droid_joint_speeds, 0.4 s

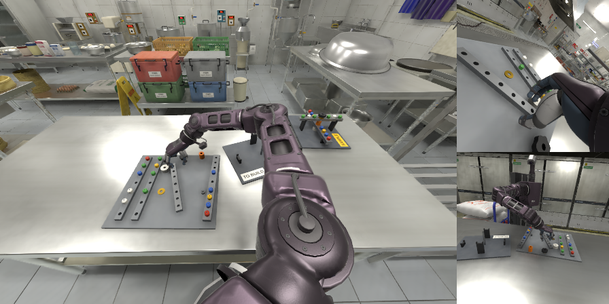R joints 84 64 -101 81 134 -46 -67, 526 -266 57, 6 14 -99, 49 86 16, 35, tips 13 10 104, 20 58 105, 5 58 105, -9 34 55, -18 32 50. Torso joints 607. Base. Head -52 44. Camera 101 -68 532, 44 -57 -70, -79 -61 0

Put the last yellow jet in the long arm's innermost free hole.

[0.05, -0.73, -0.07, -0.80, -0.10, -0.10, 0.26, 0.82, 0.001, 0.016, 0.001, 0.000, -0.004, -0.001, 0.000, -0.003, 0.001, 0.000, 0.000, 0.002, 0.002, 0.000, 0.000, 0.001, 0.000, 0.000, 0.000, 0.00, 0.00]
